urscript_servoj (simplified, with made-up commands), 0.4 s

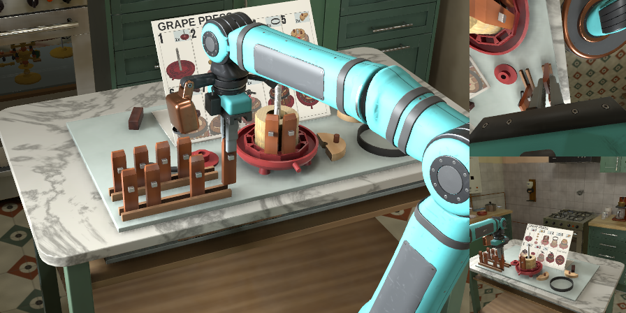R joints -3 -21 115 0 86 -75, 442 20 133, 0 0 -100, -98 20 0, 10. Camera -651 797 914, 69 -50 -52, -58 -81 1
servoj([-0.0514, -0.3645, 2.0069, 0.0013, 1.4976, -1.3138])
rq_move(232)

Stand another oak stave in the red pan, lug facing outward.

servoj([0.2042, -0.4002, 1.9843, -0.0016, 1.5621, -1.7927])
rq_move(255)
